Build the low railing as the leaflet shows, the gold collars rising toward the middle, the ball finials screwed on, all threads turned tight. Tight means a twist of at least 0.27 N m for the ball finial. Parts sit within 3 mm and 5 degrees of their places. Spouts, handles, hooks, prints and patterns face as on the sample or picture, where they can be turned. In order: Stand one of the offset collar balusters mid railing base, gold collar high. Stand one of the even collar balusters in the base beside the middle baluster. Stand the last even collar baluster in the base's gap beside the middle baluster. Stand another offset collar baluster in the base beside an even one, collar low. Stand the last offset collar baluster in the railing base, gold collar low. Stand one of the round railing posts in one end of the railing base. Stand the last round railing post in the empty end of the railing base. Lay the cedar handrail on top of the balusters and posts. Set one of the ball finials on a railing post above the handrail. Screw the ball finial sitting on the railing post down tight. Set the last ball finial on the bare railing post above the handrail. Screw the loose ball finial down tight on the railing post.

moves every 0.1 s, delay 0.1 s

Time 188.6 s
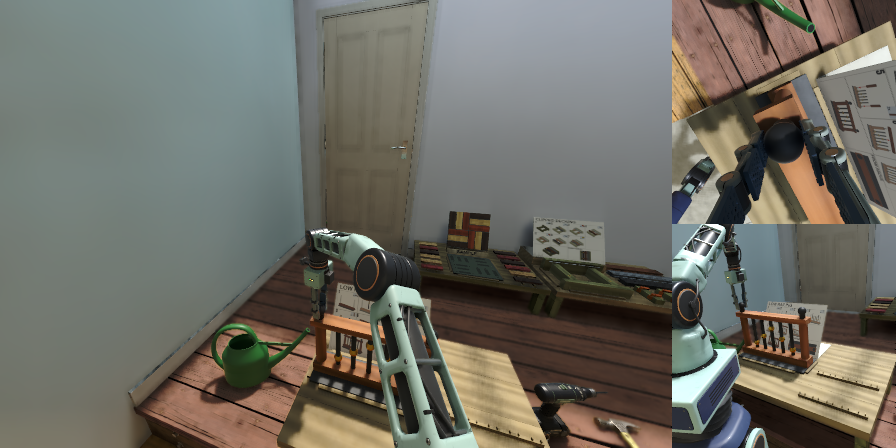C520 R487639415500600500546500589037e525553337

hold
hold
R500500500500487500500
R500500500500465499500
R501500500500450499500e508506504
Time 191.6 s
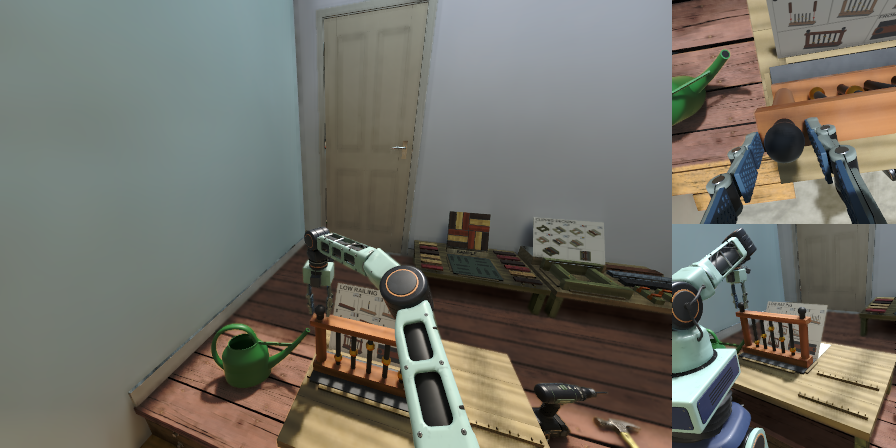C520 R487638416500600500598500481049e538568344

R500500500500500500460
R500500500500500500460
R500500500500500500460
R500500500500500500460
hold
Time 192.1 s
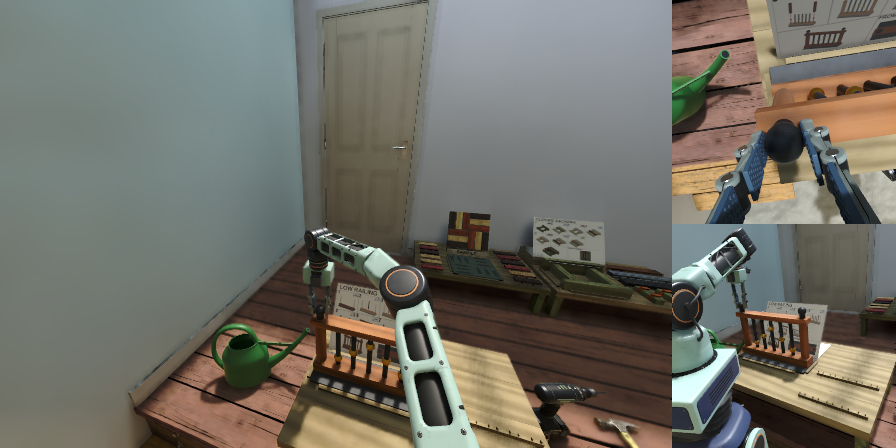C520 R487638416500600500598500481038e538568344

hold
hold
hold
R500500500500513500500
R500500500500535500500e500499499
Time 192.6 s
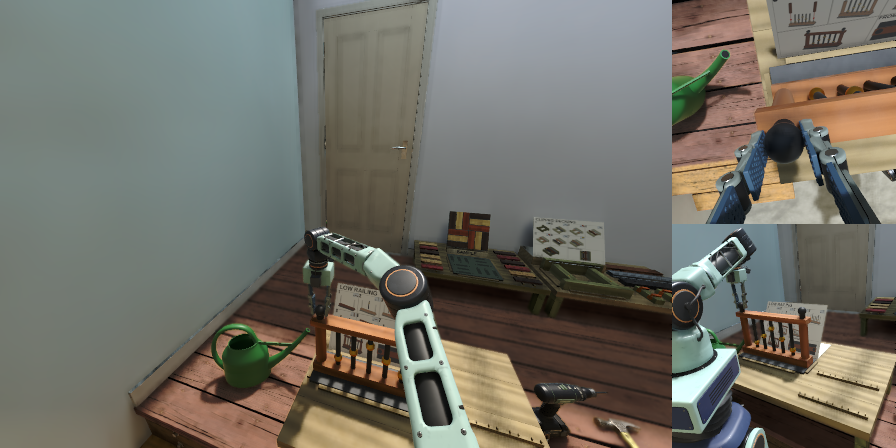C520 R487638416500600500598500479037e538568344

R500500500500550500500
R499500500500555500500
R499500500501555500500
R499500500501554500500e499495499
R499500500500556500500
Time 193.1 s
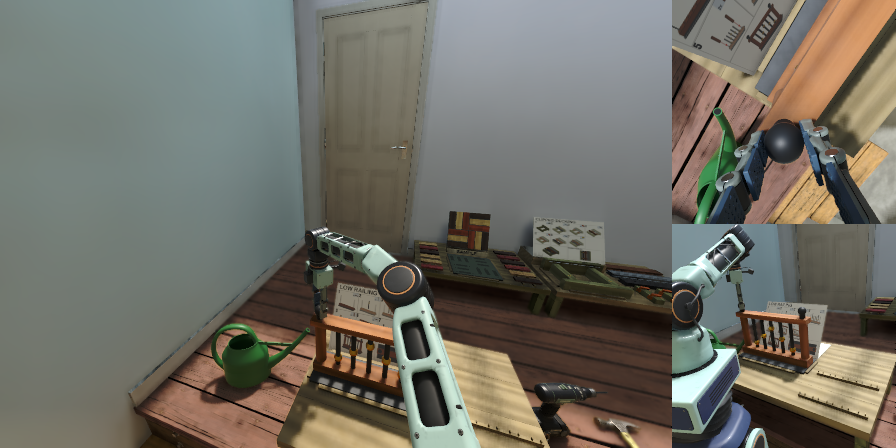C520 R488638416500600500541500409037e537565343

R499500500500556500500
R499500501500555500500
R499500501500556500500
R499500501500556500500e496495498
R499500501500555500500
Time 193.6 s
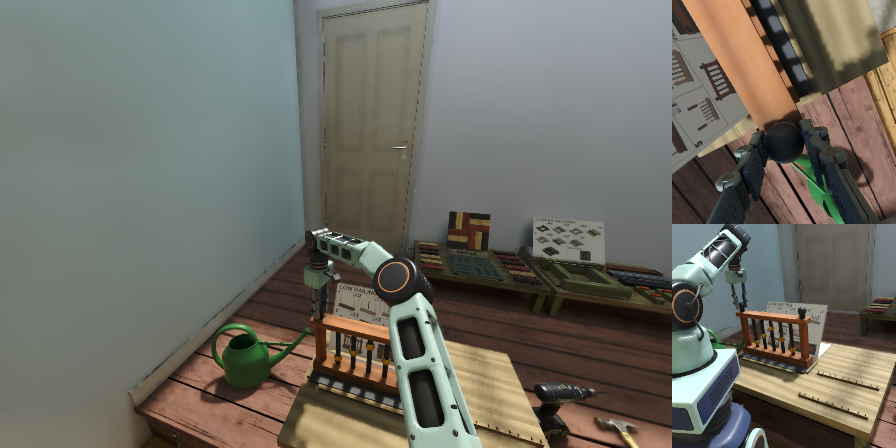C520 R488638416500600500442500419037e535562342

R499500501500556500500
R499500501500556500500e494495498
R499500501500555500500
R500500502500556500500
R500500502500556500500e494497499
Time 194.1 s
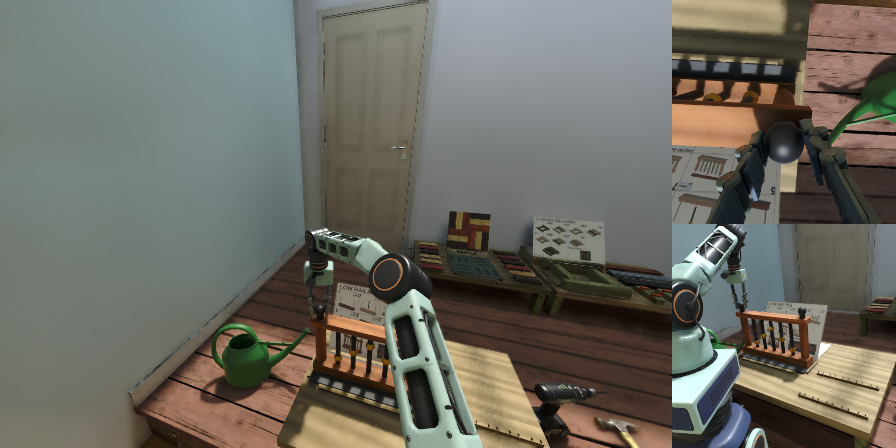C520 R487638415500600500400500510037e532559340

R500500502500555500500
R500500501500555500500
R500500501500555500500
R500500501500555500500e493496498
R501500501500555500500
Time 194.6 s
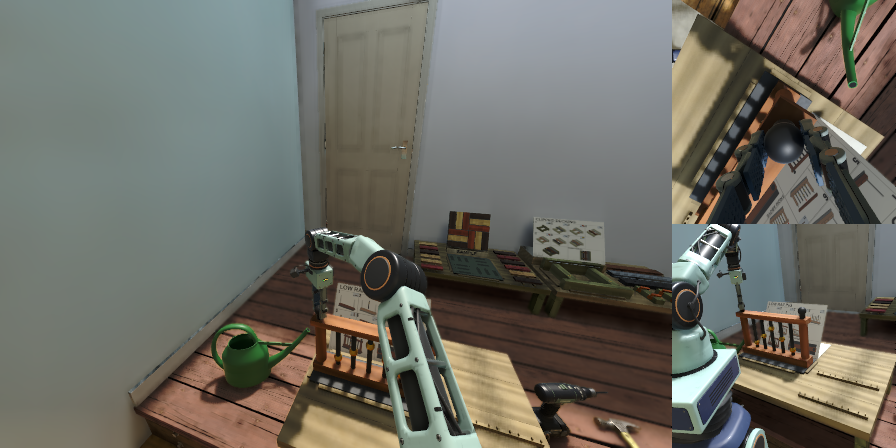C520 R487639415500600500458500591037e529555339

R501500501500555500500
R501500501500556500500
R501500501500542500500e496499500
R501500500500522500500
hold
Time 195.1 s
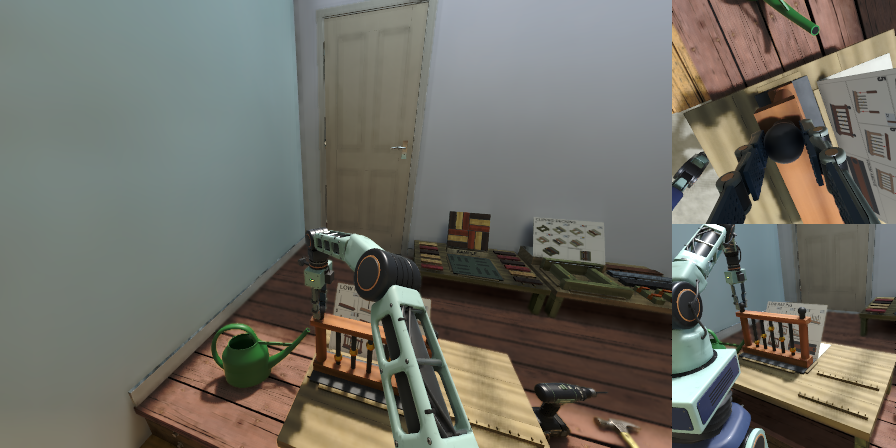C520 R487639416500600500543500590037e525553338

hold
R501500500500503500523
hold
hold
hold
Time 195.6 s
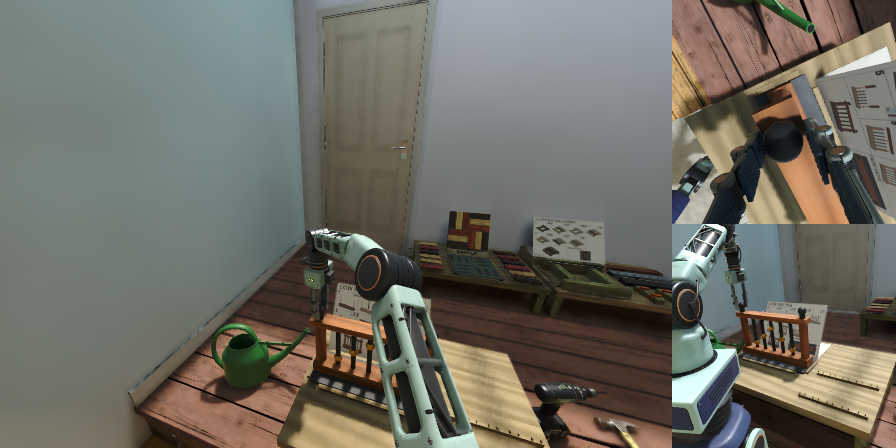C520 R488639416500600500545500589051e525553337

hold
hold
R499499500
R500492499
R500483498500500500530
R502473493501500500500
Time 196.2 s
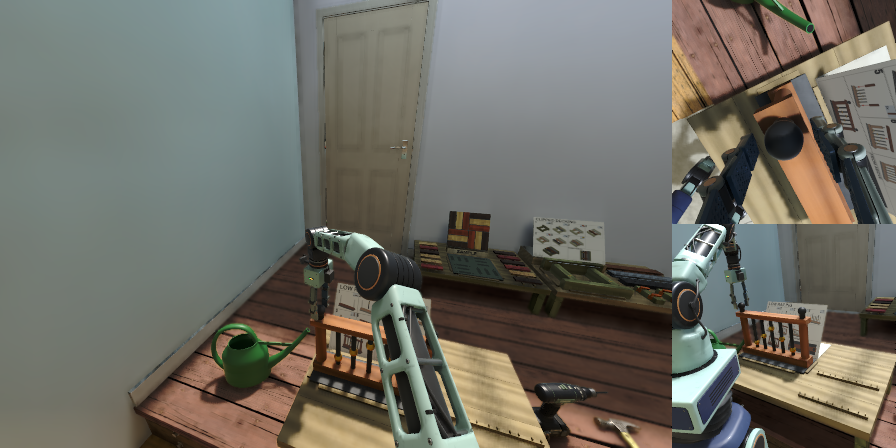C520 R488636415500600500546500589060e525553337

R503468487503500501500
R507473477507500502500
R510481468510500503500
R511487462512500504500
R511488458513499504500e520451441
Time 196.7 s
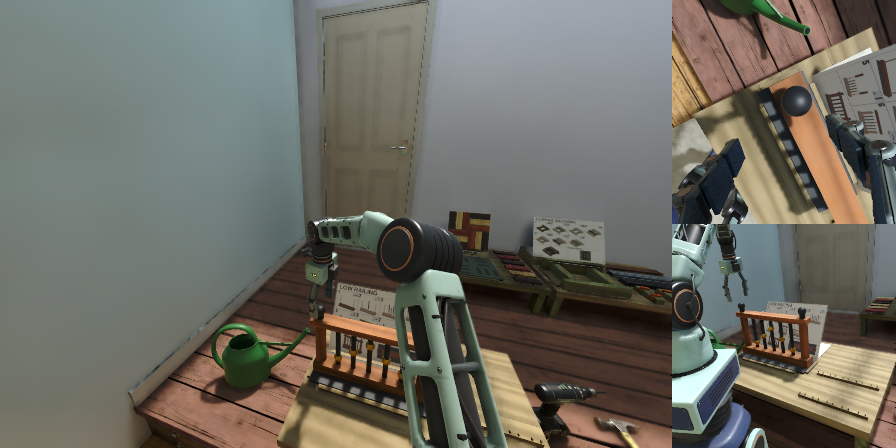C520 R491623404497599512546491588090e532534324

R511491459512500503500e513460444
R510493465509500503500
R507495474506500502500
R505497484504500501500
R502499492502500501500
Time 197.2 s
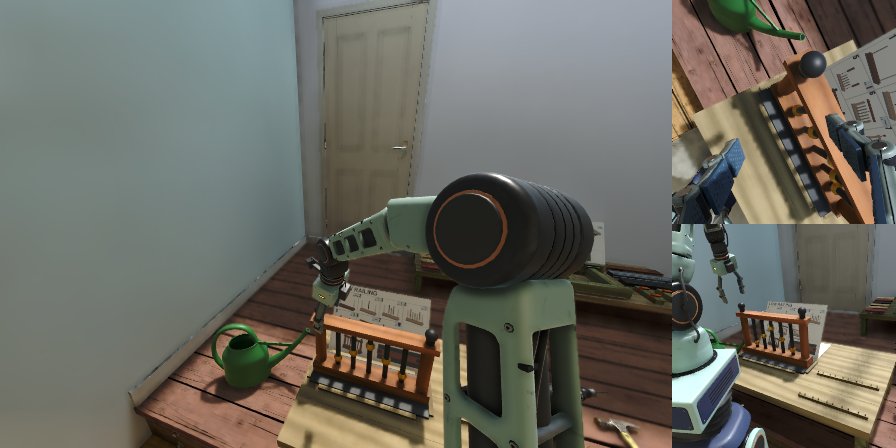C520 R496619386491594532547476585090e537514296

R501500497
hold
hold
hold
hold
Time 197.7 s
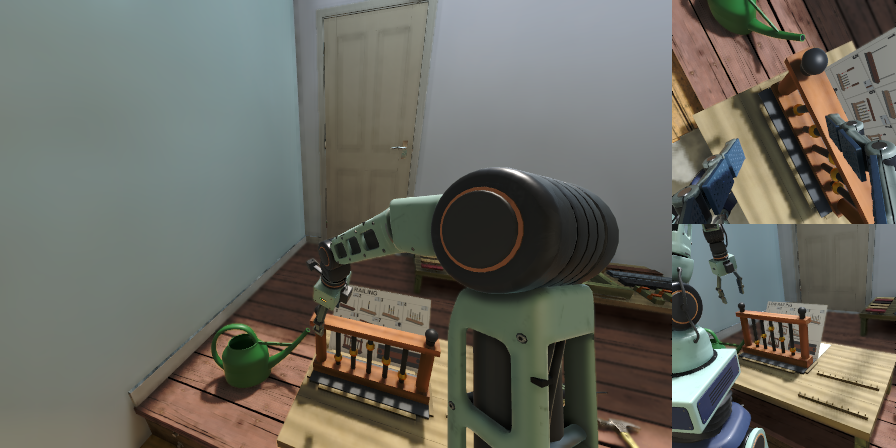C520 R496619385491594533547475584090e537513292

hold
hold
hold
hold
hold
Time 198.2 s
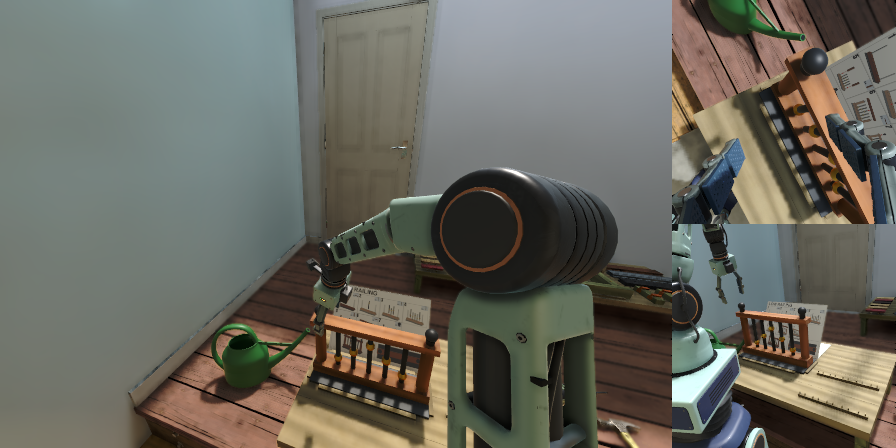C520 R496619385491594533547475585090e537513292

hold
hold
hold
hold
hold
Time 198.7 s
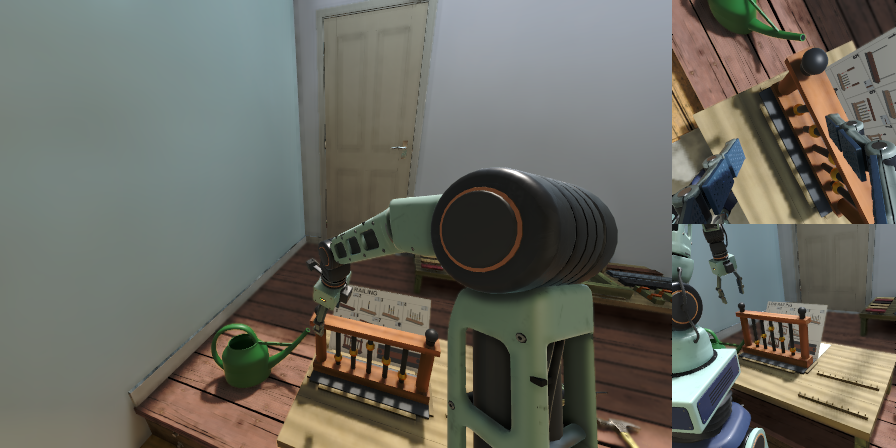C520 R496619385491594533547475585090e537513292

done
